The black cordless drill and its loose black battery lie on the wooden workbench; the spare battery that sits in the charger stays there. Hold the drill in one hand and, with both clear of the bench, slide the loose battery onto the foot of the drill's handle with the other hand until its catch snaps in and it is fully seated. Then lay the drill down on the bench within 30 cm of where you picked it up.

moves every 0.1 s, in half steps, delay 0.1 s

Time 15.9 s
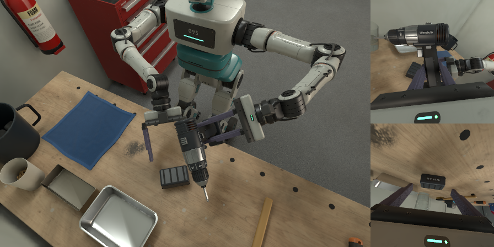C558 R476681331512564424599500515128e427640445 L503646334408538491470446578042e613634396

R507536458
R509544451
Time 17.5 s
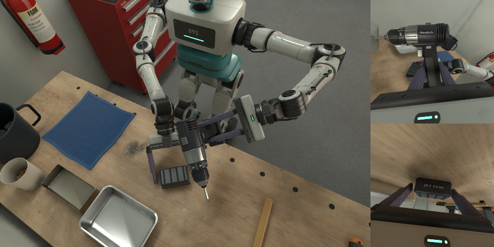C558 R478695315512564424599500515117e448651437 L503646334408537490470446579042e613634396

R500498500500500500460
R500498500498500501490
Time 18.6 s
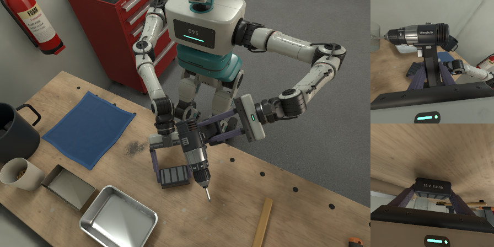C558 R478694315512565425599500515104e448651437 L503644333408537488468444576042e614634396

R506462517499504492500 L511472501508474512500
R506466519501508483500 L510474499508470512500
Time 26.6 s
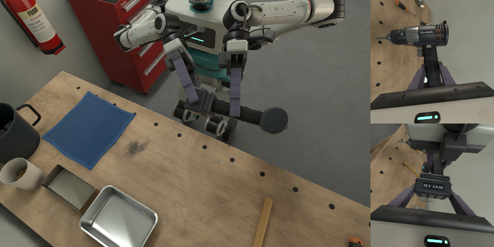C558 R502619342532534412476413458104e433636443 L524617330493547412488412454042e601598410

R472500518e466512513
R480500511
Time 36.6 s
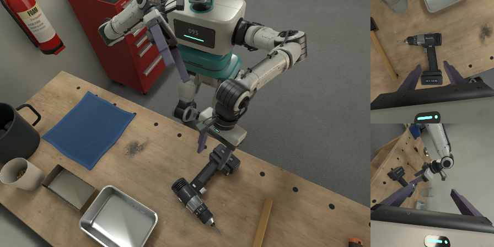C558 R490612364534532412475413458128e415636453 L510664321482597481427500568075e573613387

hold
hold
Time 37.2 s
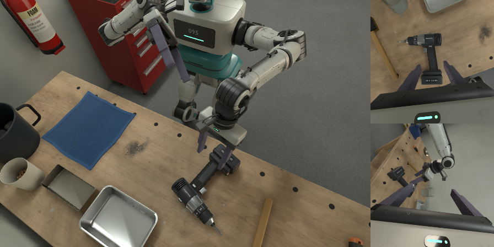C558 R490612364534532412475413458128e415636453 L510664321483597482427500568075e573613387

hold
hold
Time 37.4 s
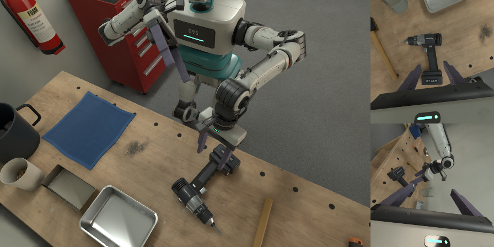C558 R490612364534532412475413458128e415636453 L510665321483597482427500568075e573613387

hold
hold
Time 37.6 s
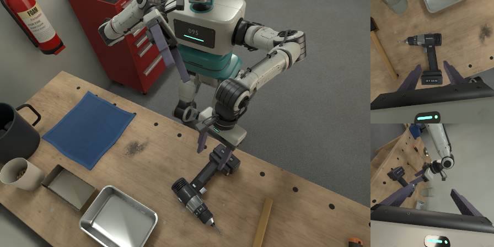C558 R490612364534532412475413458128e415636453 L510665321483597482427500568075e573613387

hold
hold
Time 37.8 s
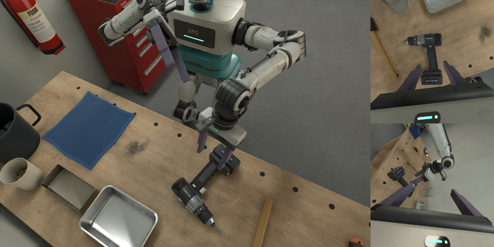C558 R490612364534532412475413458128e415636453 L510665321483597482427500568075e573613387

hold
hold
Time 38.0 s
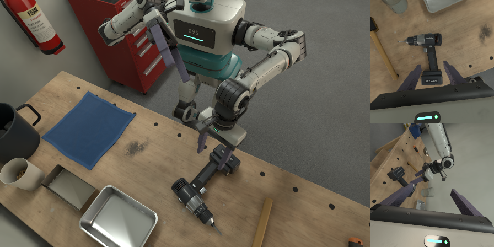C558 R490612364534532412475413458128e415636453 L510665321483597482427500568075e573613387

done
